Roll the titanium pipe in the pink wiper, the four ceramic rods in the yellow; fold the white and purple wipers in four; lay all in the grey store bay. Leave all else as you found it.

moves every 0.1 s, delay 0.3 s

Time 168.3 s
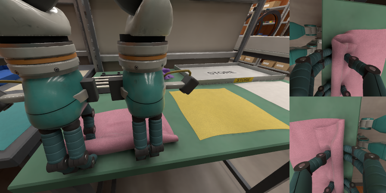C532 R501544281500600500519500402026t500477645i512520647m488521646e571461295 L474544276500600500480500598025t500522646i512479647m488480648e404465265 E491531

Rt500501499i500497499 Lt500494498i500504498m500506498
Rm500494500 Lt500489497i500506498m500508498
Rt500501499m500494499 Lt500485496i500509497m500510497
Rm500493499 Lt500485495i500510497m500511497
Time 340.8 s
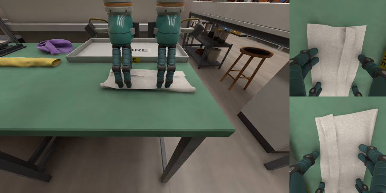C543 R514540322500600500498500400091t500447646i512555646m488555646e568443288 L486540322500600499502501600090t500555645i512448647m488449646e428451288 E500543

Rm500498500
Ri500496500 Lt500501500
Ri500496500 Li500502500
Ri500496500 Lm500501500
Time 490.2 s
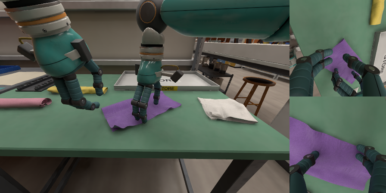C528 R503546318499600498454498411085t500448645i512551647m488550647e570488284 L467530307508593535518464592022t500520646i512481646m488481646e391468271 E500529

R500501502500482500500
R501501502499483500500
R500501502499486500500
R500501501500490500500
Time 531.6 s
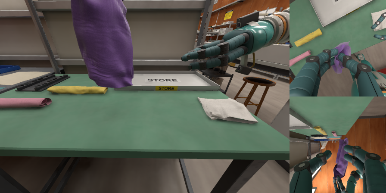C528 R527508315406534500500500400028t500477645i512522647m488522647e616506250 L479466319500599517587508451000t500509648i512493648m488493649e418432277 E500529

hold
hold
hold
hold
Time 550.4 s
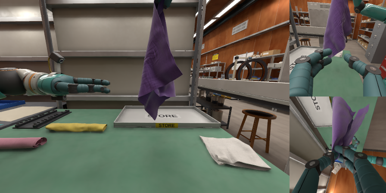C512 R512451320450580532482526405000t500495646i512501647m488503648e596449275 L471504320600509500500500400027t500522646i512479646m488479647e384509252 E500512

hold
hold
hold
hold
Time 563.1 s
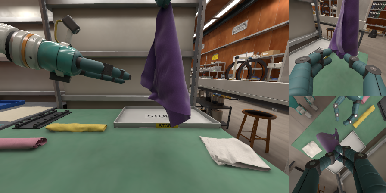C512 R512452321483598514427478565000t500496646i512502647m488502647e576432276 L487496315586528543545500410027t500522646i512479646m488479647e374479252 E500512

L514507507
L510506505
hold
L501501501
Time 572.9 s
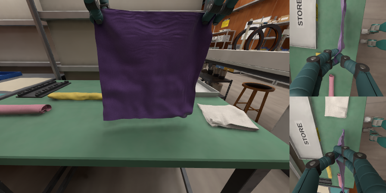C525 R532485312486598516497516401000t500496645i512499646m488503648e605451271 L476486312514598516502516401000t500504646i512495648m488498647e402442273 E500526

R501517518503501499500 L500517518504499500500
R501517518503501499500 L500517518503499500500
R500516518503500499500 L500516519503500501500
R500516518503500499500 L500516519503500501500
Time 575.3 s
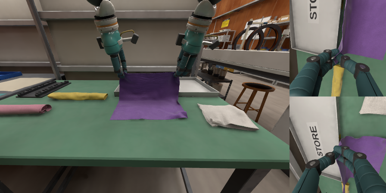C525 R532522350490593534496534406000t500496645i512499646m488504648e594470280 L476522350510594534504533406000t500504646i512495648m488498647e414462283 E500526

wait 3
R500500494 L500501494501500500500
R500501488 L500501488
R499502481501500500500 L500502482501500500500
R500504477 L500504479501500501500
R500506476501500500500e514499492 L500506477501500501500
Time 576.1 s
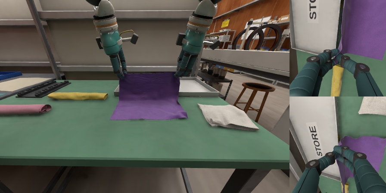C525 R532522348490593534496534406000t500496645i512499646m488504648e595470279 L476522348510593534504534406000t500504646i512495648m488498647e413462282 E500526

R500507477e512499493 L500508477501500500500
R499509477501500500500 L499510478
R500512477 L500511479501500500500
R500513478501500500500 L500512480502500500500
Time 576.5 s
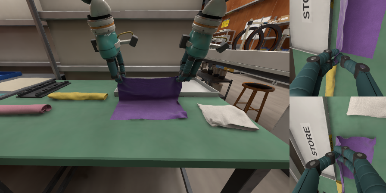C525 R532524339490593536496536407000t500496645i512499646m488504648e600470277 L476524339509593536504536407000t500504646i512495648m488498647e409462281 E500526

R500514480502500500500 L500514481502500501500
R499516481502500499500 L499516482502499501500
R500517482503500499500 L499517484503499501500
R500519483504501499500 L499519485505500501500
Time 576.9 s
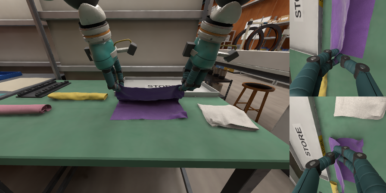C525 R532529329490592538496538407000t500496645i512499646m488504648e605472274 L476530329510592538504538408000t500504646i512495648m488498647e404463279 E500526

R500519484506501499500 L499519486507500501500
R500519486508500499500 L499519488508499501500
R500517488509501500500 L500516490509499501500
R500514492510501500500 L500513492510499500500
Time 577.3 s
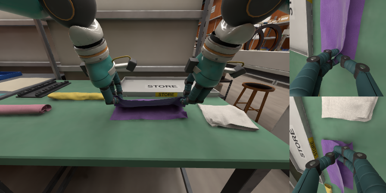C525 R532537322492590543495543410000t500496645i512499646m488504648e607476271 L476537322508589544504544410000t500504646i512495648m488498647e402467278 E500526

R499509495510501500500 L500509496510499500500
R499505497508501500500 L500505498508499500500
R500502499506500500500 L501502499505500500500
L500501499502500500500
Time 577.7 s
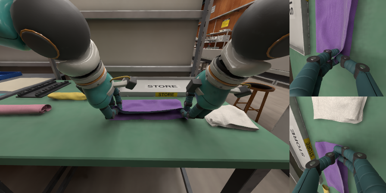C525 R532543317493583556495555417000t500496645i512499646m488504648e609483269 L475543319507582556505556417000t500504646i512496648m488498647e402473277 E500526

L500500500501500500500
hold
hold
hold
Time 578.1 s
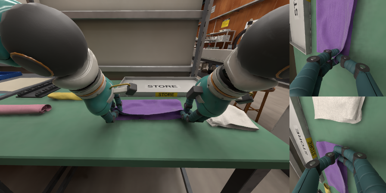C525 R532544317493579561494561421000t500496645i512499646m488504648e609486268 L476544318507579561505561421000t500504646i512496647m488498647e402476277 E500526

R500500500
hold
Ri500494497 Lm500509496
Rt500504497i500500498m500495496 Lt500495496i500504497m500503497
Rt500492499i500511500m500507498 Lt500507499i500493499m500491499
Rt500484501i500519501m500514499 Lt500515499i500486499m500484499
Rt500482501i500519501m500516500 Lt500516500i500485500m500483500
Ri500514501
Rt500495500i500506500m500505500 Li500495500
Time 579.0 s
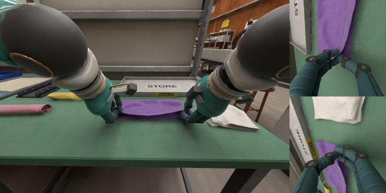C525 R532544317493579561495561421000t500494644i512504645m488506646e609486268 L476544318507579562505561421000t500507645i512493646m488495646e402476277 E500526

Rt500499500i500501500 Lt500501500i500499500m500498500
Rt500501500
hold
L499499500
R500499499
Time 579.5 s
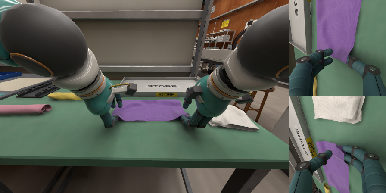C525 R532544317493579561495561421023t500479645i512519647m488519646e609486268 L476544319507578562505561421023t500520645i512481646m488481646e402476277 E500526

L500499499
R500498499 L501499498
R500499498 L500499497
R500499495 L500499495
R500500492 L500500493
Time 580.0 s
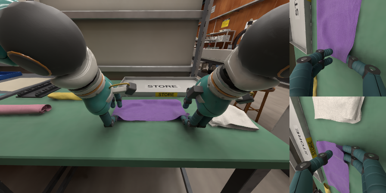C525 R532544317493579561495561421022t500480645i512519647m488519646e609486268 L476544318507578562505561421023t500520645i512481646m488481646e402476277 E500526

R500500490 L500500490
R500500487 L500500487
R501499485 L500499485
R500498485 L499498485
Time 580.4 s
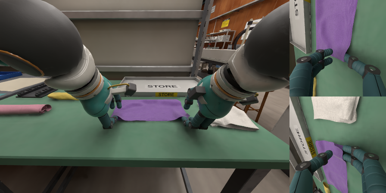C525 R532543314493579561495561421022t500480645i512519647m488519646e610486268 L476543315507579562505561421023t500520645i512481646m488481646e401476277 E500526

R501495485 L498495485
R503491486 L497491486
R505484489 L496484488
R506478491 L494478491
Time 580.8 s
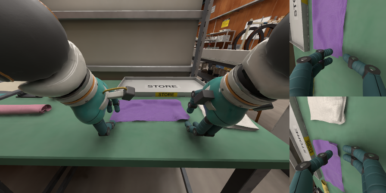C525 R532542308493579561495561421022t500480645i512519647m488519646e611486267 L475543309507578562505561421023t500520645i512481646m488481646e401477277 E500526

R507474493 L492474494
R507474495 L492474495
R505484497 L495483497
R502495499
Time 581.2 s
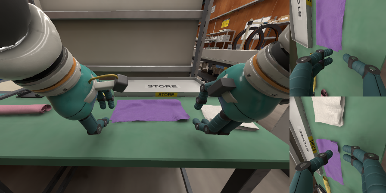C525 R535535303493579561495561421022t500480645i512519647m488519646e613482266 L473535304507578562505561421023t500520645i512481646m488481646e399473276 E500526

hold
hold
hold
hold
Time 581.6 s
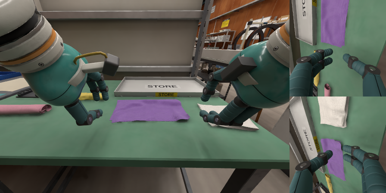C525 R536529302493579561495561421022t500480645i512519647m488519646e615477264 L471529303507579562505561421023t500520645i512481646m488481646e396468274 E500526

E492501
E468504
E438507
E415510
E412510
E431507
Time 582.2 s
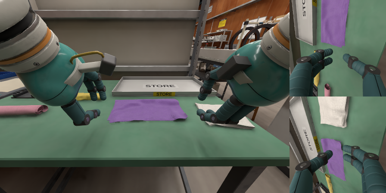C526 R535529303492579561496561421022t500480645i512519647m488519646e615477267 L470529303506578562507561421023t500520645i512481646m488481646e395467272 E496526

hold
hold
hold
hold
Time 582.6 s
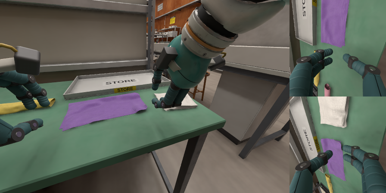C528 R510529310472579555523561424022t500480645i512519647m488519646e597477303 L449529289485578560533561428023t500520645i512481646m488481646e388467234 E478528

hold
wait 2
R502499503498504501500t500491500i500509500m500509500
R504498507496507502500t500486500i500514500m500514500
R505497510493510502500
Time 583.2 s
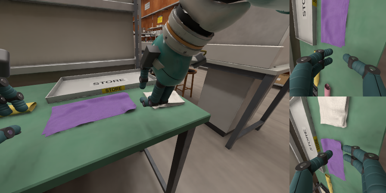C528 R500531313467579552529561426022t500480645i512519647m488519646e588479313 L441531286480578559539561431023t500520645i512481646m488481646e385470227 E474529

R506497511491513503500
R506497511491513504500
R507498512491513504500
R507499512490514503500
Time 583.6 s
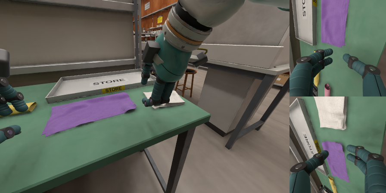C528 R502531315470581550521557420045t500468645i512530647m488530647e589478313 L441531286480578559539561431023t500520645i512481646m488481646e386470227 E474529

R507499512490514503500
R506499512491513503500
R506499511491513503500
R506499511491514504500
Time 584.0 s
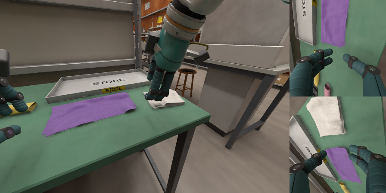C528 R505530321476587543497543410050t500466645i512533647m488533647e593476311 L441531286480578559539561431023t500520645i512481646m488481646e385470227 E474529

R507500511490514504500
R507500511490514503500
R506500511491514502500
R505500511493514501500
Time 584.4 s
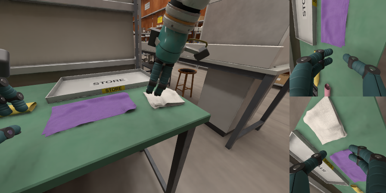C528 R508529325479591536479532407050t500466645i512533647m488533647e595476311 L441531286480578559539561431023t500520645i512481646m488481646e385470227 E474529

R505501510494515500500
R505501510494515500500
R506502510493515499500e496497502
R506503510493516499500
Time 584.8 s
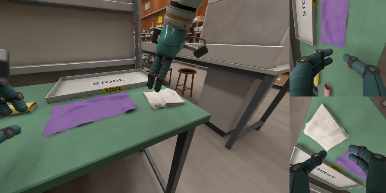C528 R510530330483595527459518411050t500466645i512533647m488533647e596476310 L441531286480578559539561431023t500520645i512481646m488481646e385470227 E474529

R505503510494516499500
R505504510494515500500
R505504510494515500500
R505505509493516499500
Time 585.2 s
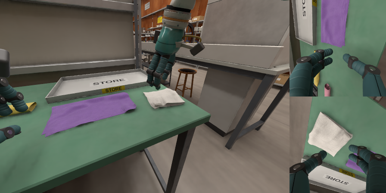C528 R513531334489597521439510422050t500466645i512533647m488533647e594475311 L441531286480578559539561431023t500520645i512481646m488481646e385470227 E474529

R505506510493516499500
R505506510494515500500
R505507509494515499500
R505507509493516499500
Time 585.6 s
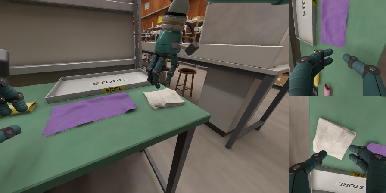C528 R515533338494599512420503440050t500466645i512533647m488533647e591477312 L441531286480578559539561431023t500520645i512481646m488481646e385470227 E474529

R504507509494515500500
R503506507495512500500
R503504504497508499500
R502502502
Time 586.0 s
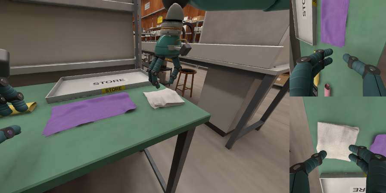C528 R517535342497600504409499458050t500466645i512533647m488533647e589478313 L441531286480578559539561431023t500520645i512481646m488481646e385470227 E474529

R500500501500501500500
R500500500
hold
R500501500
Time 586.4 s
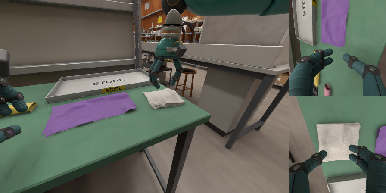C528 R519537344498600499405498470050t500466645i512533647m488533647e588479313 L441531286480578559539561431023t500520645i512481646m488481646e385470227 E474529

R500504500
R500508500
R499513500
R499516500
R499518499
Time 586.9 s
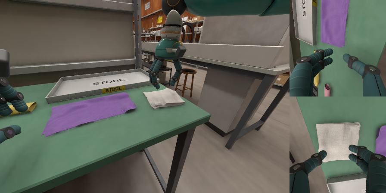C528 R519538344497600499405497470050t500466645i512533647m488533647e588480313 L441531286480578559539561431023t500520645i512481646m488481646e385470227 E474529

R500517499
R500513500
R499508500
R499505500
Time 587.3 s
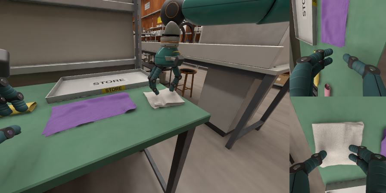C528 R518544344498600499405497470050t500466645i512533647m488533647e588483313 L441531286480578559539561431023t500520645i512481646m488481646e385470227 E474529

R500502500
hold
hold
hold
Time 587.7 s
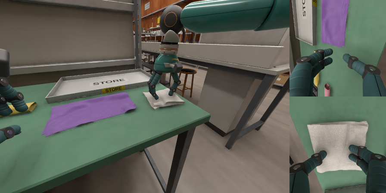C528 R518548344497600499405497470050t500466645i512533647m488533647e587485312 L441531286480578559539561431023t500520645i512481646m488481646e385470227 E474529

hold
R500501500
hold
hold
R500501500
Rt500499501
R500502500i500501500
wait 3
R501502498
R503501494499499500500
R505501489499498500500t500499500
R507501485500497501500
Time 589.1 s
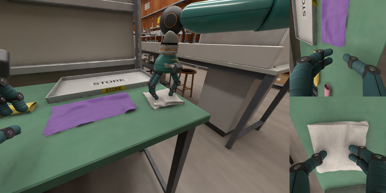C528 R518549344498600499405498470050t500466646i512533646m488533647e587485312 L441531286480578559539561431023t500520645i512481646m488481646e386470227 E474529

R508501483500497501500
R508501482500498500500
R508501482499498500500
R507501482499497500500i500501501
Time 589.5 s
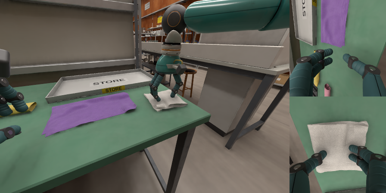C528 R520549340498600499405497467050t500466646i512533646m488533647e590485311 L441531286480579558539561431023t500520645i512481646m488481646e386470227 E474529

R508501483500497500500
R508501482500497500500
R508501482499497500500
R508501482499497500500
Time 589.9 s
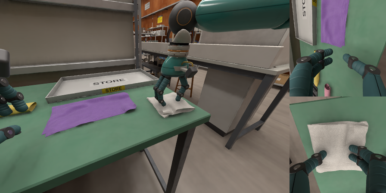C528 R523549332498600499407498464050t500466646i512533647m488533647e596484309 L441531286480578559539561431023t500520645i512481646m488481646e385470227 E474529

R508501482500497500500
R508501482500497500500
R507501484
R506501488499498500500i500500499
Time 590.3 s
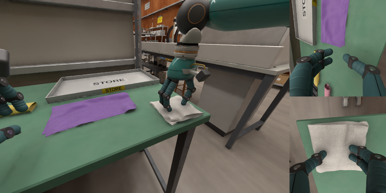C528 R527549324498600499409498459050t500466646i512533647m488533647e601483307 L441531286480578559539561431023t500520645i512481646m488481646e385470227 E474529

R503501493
Rt500500499
hold
hold
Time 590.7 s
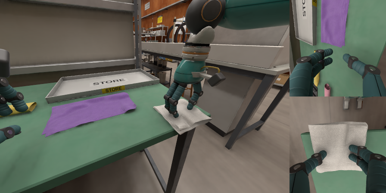C528 R529549318498600499410497456050t500466646i512533647m488533647e604482305 L441531286480578559539561431023t500520645i512481646m488481646e385470227 E474529

R501501497
R502501496
R502501497t500500501i500500501
hold
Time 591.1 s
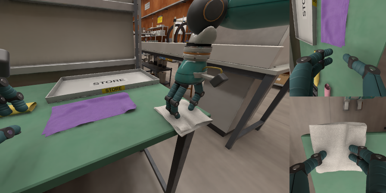C528 R530549317498600498410497456050t500466645i512533646m488533646e604482305 L441531286480578559539561431023t500520645i512481646m488481646e385470227 E474529

hold
hold
hold
R500493500
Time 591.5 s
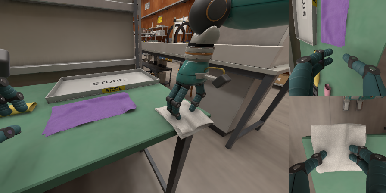C528 R530549316498600498410497456050t500466645i512533647m488533646e605482305 L441531286480578559539561431023t500520645i512481646m488481646e386470227 E474529

R498483501
R489478505
R479479508
R471485509500501500500
R465491510
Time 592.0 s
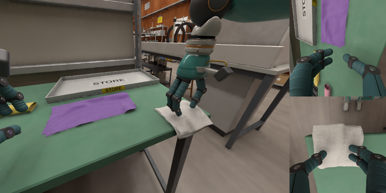C528 R529544317498600498410497456050t500466646i512533647m488533646e605480305 L441531286480578559539561431023t500520645i512481646m488481646e385470227 E474529

R462495509
R462497509
R462498509
R462499508501500501500
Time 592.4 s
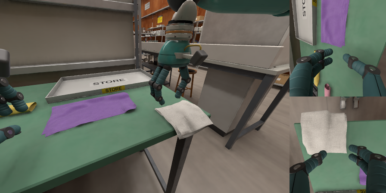C528 R516538321498600498410497457050t500466646i512533647m488533646e594481311 L441531286480578558539561431023t500520645i512481646m488481646e386470227 E474529

R462500508
R462501507
R462502507
R462504507
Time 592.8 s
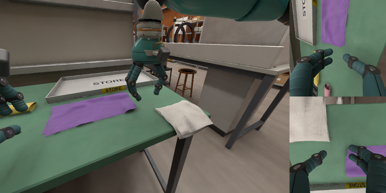C528 R499537324497600499410497457050t500466646i512533647m488533646e577484315 L441531286479578559539561431023t500520645i512481646m488481646e386470227 E474529

R462505506
R463507505
R467514505
R474520504
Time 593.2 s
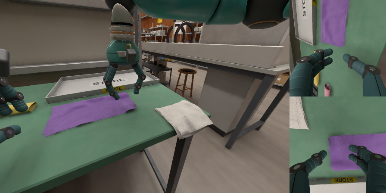C528 R483539328498600499410497457050t500466646i512533647m488533646e560485316 L441531286479578558539561431023t500520645i512481646m488481646e386470227 E474529

R485521502
R494517501
R499510500
hold
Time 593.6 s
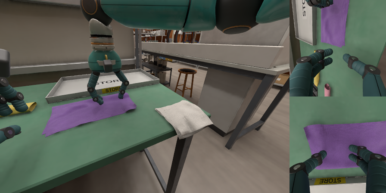C528 R470545330498600499410497457050t500466646i512533647m488533646e545487314 L441531286480578558539561431023t500520645i512481646m488481646e386470227 E474529

hold
hold
R500501500
R500502500
R500502500
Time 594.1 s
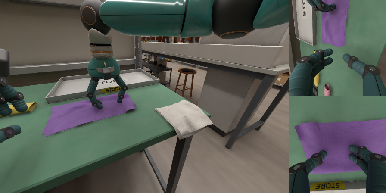C528 R469549330497600499410497457050t500466646i512533647m488533646e544490313 L441531286480578559539561431023t500520645i512481646m488481646e385470227 E474529

R500502500
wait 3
R503502501
R508501504
R514501507
